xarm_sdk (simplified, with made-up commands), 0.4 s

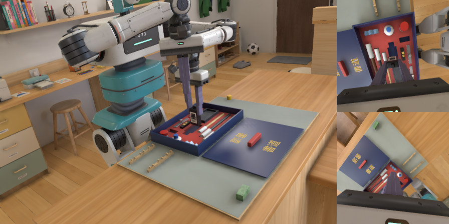R 456 -134 246, 0 -1 -100, -82 -57 1, 0. L 369 9 94, -1 0 -100, -100 5 1, 39. Base. Camera 1000 -792 554, -64 66 -41, 75 65 -14
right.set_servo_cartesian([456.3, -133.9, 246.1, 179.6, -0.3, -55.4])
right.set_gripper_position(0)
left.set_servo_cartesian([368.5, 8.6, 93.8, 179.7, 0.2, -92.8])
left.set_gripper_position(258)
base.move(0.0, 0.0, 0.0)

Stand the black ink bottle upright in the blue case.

right.set_servo_cartesian([456.4, -134.0, 246.1, 179.6, -0.2, -55.4])
left.set_servo_cartesian([362.5, -1.7, 87.5, 179.9, -0.2, -90.2])
left.set_gripper_position(194)
base.move(0.0, -0.1, 0.0)
